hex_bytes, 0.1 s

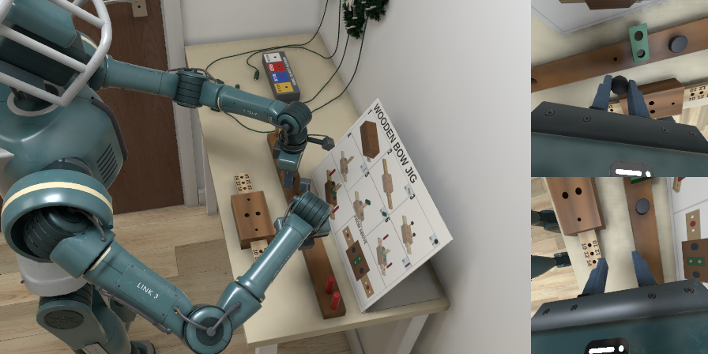R 100 1072 767, -7 94 34, 98 0 21, 40. L 94 1090 967, 1 100 0, -27 0 -96, 25. Base. Camera 1185, 2 75 67, 100 -3 0

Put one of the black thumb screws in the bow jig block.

800800800800800800A3778081F8067FD80A573FF6800800800
